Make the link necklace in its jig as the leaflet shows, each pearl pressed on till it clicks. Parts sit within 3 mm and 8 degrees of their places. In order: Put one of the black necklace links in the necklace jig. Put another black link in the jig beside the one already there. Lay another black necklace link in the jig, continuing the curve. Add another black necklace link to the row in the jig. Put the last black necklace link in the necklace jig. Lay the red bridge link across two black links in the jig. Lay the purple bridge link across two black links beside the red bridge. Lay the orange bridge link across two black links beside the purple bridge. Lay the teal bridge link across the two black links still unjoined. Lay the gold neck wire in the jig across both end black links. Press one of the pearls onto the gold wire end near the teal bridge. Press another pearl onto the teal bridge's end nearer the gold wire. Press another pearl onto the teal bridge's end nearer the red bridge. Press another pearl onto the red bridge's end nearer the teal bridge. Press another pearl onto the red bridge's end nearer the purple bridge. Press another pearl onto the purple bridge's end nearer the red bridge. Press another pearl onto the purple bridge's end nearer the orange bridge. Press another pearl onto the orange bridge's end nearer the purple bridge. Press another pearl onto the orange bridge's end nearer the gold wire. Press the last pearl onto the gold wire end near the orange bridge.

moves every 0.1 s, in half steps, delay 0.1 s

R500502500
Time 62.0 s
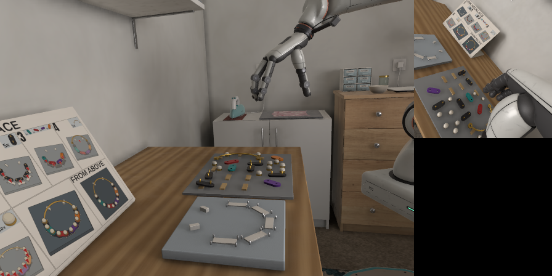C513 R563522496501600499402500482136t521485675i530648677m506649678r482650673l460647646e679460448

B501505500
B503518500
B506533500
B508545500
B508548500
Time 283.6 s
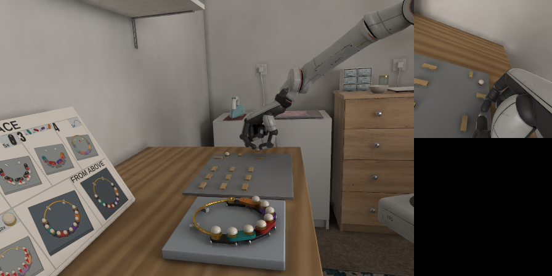C513 R545574523489598482415501553002t524549655i526581657m509564589r486560580l469559573e644470452

R477456399500484500500t501506497i501494497
R469480376499480499500t501507497i501493497
R467494364499478499500t501508496i501492496
R467502362497476500500t502509496
R468502360499476501500t502510495i502491495
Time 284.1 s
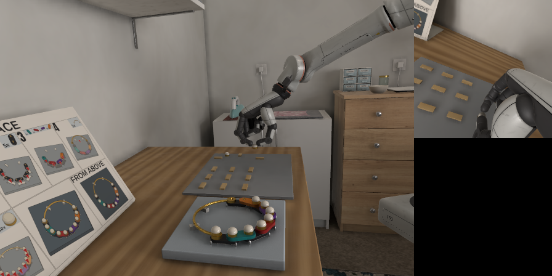C513 R538566494493598482408501539002t524550655i526581657m509564589r485561580l469559572e652468441

R468502360499476501500
R467502359496476501500t501511495i502490495
R468504363496478501500
R468502360496478501500
R467502359497476503500
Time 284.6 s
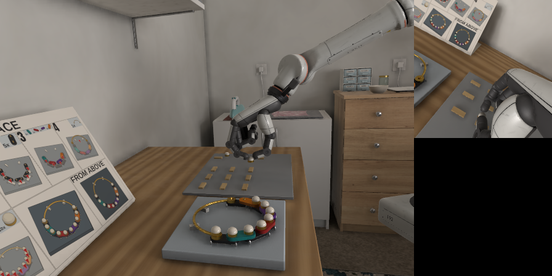C513 R529566457497598481402501519002t524550655i526581657m509564589r485561580l469559572e656467438

R467502362497478503500
R468504363496478501500
R471504369496478501500
R474512393496482501500
R482522422496488501500
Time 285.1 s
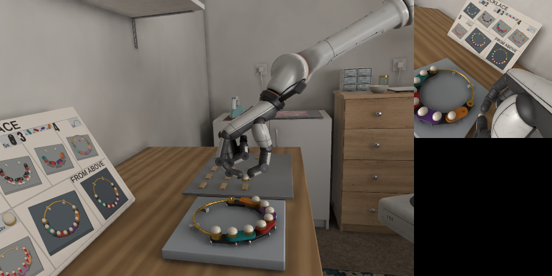C513 R520566421501598481400501499002t524550655i526581657m509564589r485561580l469559572e650468438

R492526459496494501500
R498520483
R501512499
R501504501499500501500t502508497i501493497
Rt502505498i501495498
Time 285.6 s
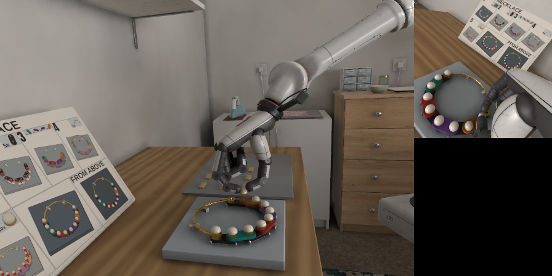C513 R519570413501598479400500495002t524550655i526581657m509564589r485561580l469559572e645468437

hold
hold
hold
R500502503
R501502504
hold
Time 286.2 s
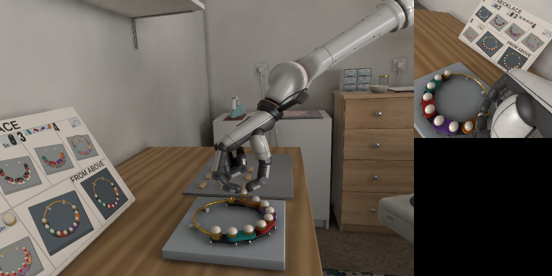C513 R518570413501598479400500495002t525550655i526581657m509564589r485561580l469559572e645468437

R501502501
hold
hold
R501506501
R501510501499500499500
R501512501
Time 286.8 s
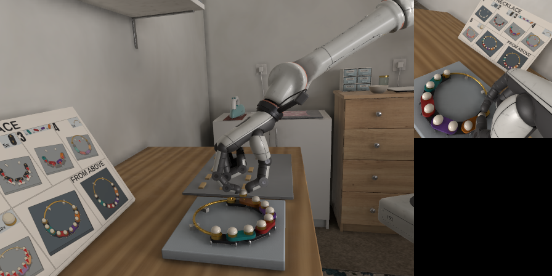C513 R518571414501598479400500495002t525550655i526581657m509564589r485561580l469559572e645468437

R501510501
R503510503501500499500
R501510501
R501512501
R503516500t500506497i500495497
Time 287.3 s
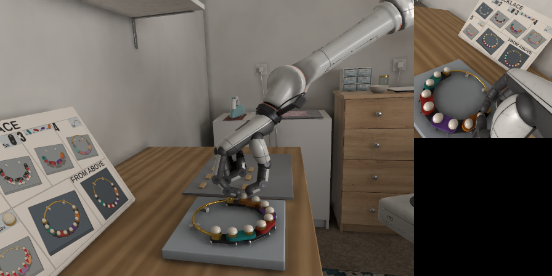C513 R518573414502598479400501495001t525550655i526580657m509564589r485561580l469559572e643469437

R503522500t500508497i501494497
R503526500i501493497
R503528500t500509497i501492497
Rt501511496i502490496
R504516499
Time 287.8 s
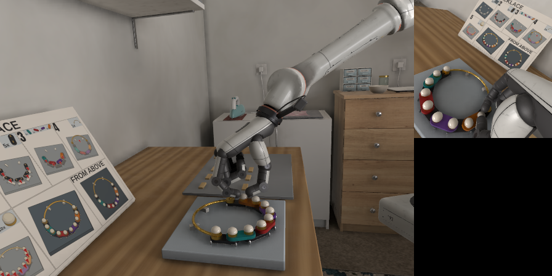C513 R518574414502598479400501495002t524549654i526581656m509564589r485561580l469559572e643469437

R504506499
hold
R503506497
hold
hold
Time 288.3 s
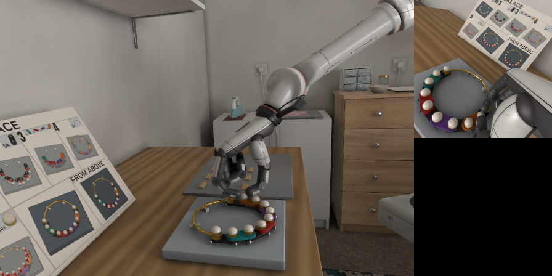C513 R518574414502598479400501495002t525549655i526581656m509564589r485561580l469559572e643469437

hold
R503504497t500505498i500495498
R503502497t500499500i500499500
Ri500501500
R504500499t500498500i500502500
R503490500t500497500i500503500
R501478507t500496500i500504500
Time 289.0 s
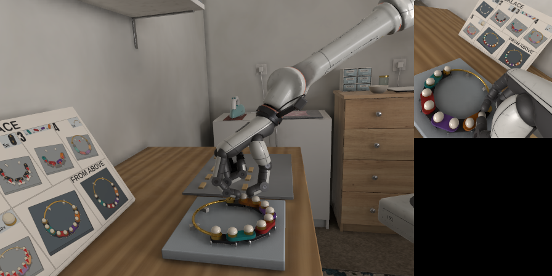C513 R519574414503598479400502495004t524548655i526582657m509564589r485561580l469559572e643469437

R500466530500502500500i499505500m500498507r500500504l500500503
R501462559500504500500m500497510r500497508l501497507
R501472595499506501500m500498511r500498505l500498504
R501490625500510500500m500500508r500498507l501498507
R502502637500510500500m500500503r500498507l501499506
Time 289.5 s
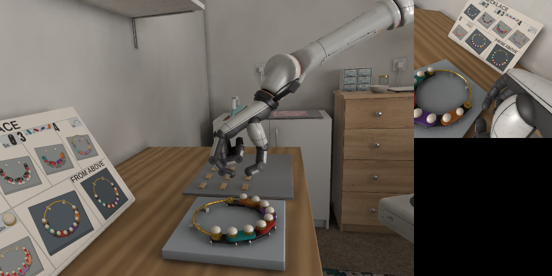C513 R519566429501598479400500498009t524544655i525588657m509561600r485559586l469557578e647468438

R502504643501510499500t500501500m499501503r501498505l501498504
R502504643501512499500m499501503r500500503l501500502
R502502640503512500500r500500501l501500501
R502504643503510500500r500500501
R501504639503510500500
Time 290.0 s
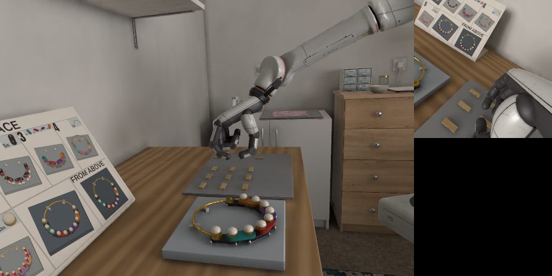C513 R519565467498598478400500508009t524545655i525588657m508562605r486557593l470556584e643469443

R501504639503512500500
R502502640503512500500
R502502640503512500500
R502504640503512500500
R501508636503510500500
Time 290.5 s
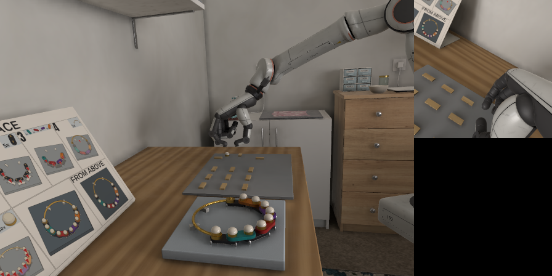C513 R519566506496598479402500519009t524545655i525588657m508562605r486557594l470555584e634473455

R501514625503510500500
R502528599503508500500
R501538562501506501500
R499534528
R501522507
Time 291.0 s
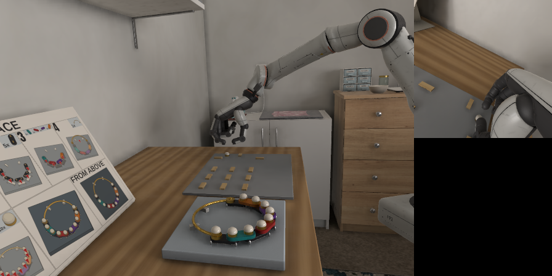C513 R520572532495598479403501525009t524545655i525588657m508562605r486557594l470555584e625481471

R500510497
hold
hold
hold
hold
R502500496
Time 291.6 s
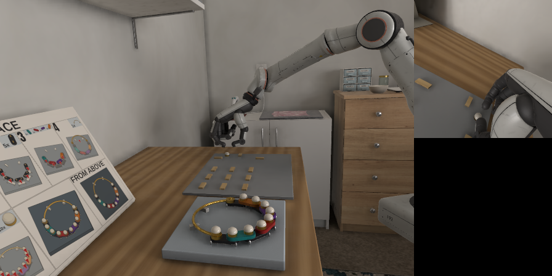C513 R519574533495598480403500525009t524545655i525588657m508562605r486557594l470555584e625481471

R503500494
R502500496
hold
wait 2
R497506497
R493512498
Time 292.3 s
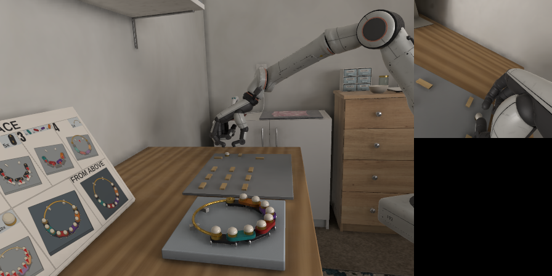C513 R519574532495598480403500525009t524545655i525588657m508562605r486557594l470555584e625481471

R487518498
R487520498
R493522498500502500500
R500522500
R501516499
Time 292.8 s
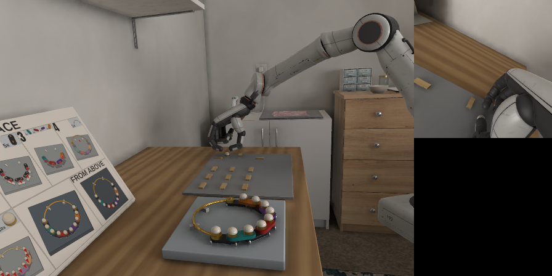C513 R517578532495598480403500526009t524545655i525588657m508562605r486557594l470555584e622483473

R501510499
hold
hold
hold
hold
hold
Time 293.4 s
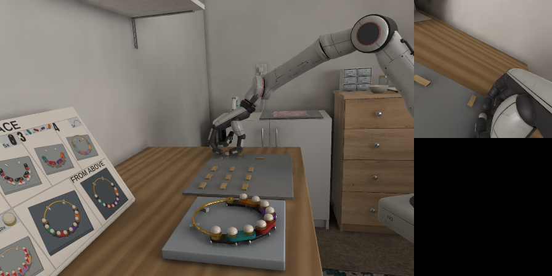C513 R517581532495598480403500526009t524545655i525588657m508562605r486557594l470555584e622484473

Rt500505500i500495500
hold
Ri500495500
Rt500503500i501494500
hold
Rt500499500i500498500
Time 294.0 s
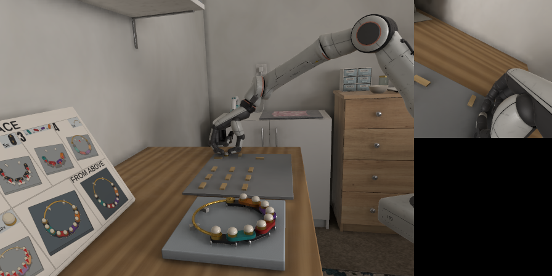C513 R517581532495598480403500526001t524550655i526583658m508562605r486557594l470555584e622483473

Rt500502498i500496497m500500499r500500499l500500499
Rt501506496i501493495m500500496r500500496l500500496
R501502499t501510495i502491494m500500495l501500496
Ri502491495m500500495r500500496l501501496
Rt501511495m500500496r500500496l501501496
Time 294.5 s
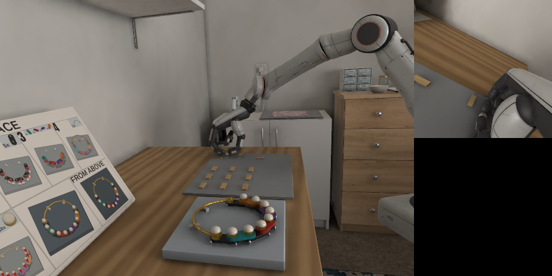C513 R517581532495598480403500526001t524549655i526581656m509562601r486557590l470556581e622483473

Rm500500496r500500496
Rm500500496r500501496l500501497
Rm500500496r500501496l500501497
Rm500500496r500501496l500501497
R501496499i501491496m500500496r499501497l500501497
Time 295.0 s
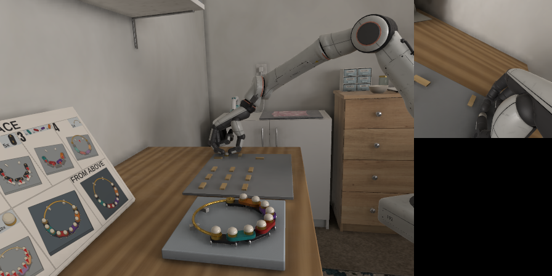C513 R517581532495598480403500526001t524549655i526582657m509562594r486558583l470557575e622484473

R501490499
R502470496500498500500m500502497r499502498l500501498
R502448487
R500438462500494500500
R498446428500488500500i502490495r500502499
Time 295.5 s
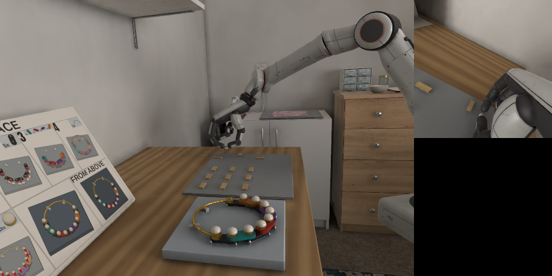C513 R517573530495598480403500525002t524550655i526582657m509564589r486560580l469559572e623482471

R497462399500482500500
R496482381500478500500
R495496368499476499500
R496500367499478499500
R496502370499478499500
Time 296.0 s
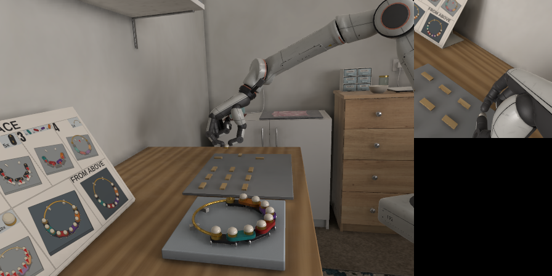C513 R515566501499598480400500507002t524549655i526582657m509564589r486561579l469559572e629475459

R495502368497476500500
R495502368497476500500
R496500367497476500500
R495502368497478500500
R495502368499478501500
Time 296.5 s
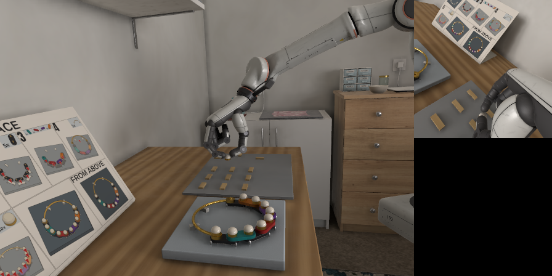C513 R514566465503598480401500486002t524549655i526582657m509564589r486561579l469559572e633472449

R498502368499478501500
R496500370497476500500
R495502371497476500500
R495504374497478500500
R496508389497482500500
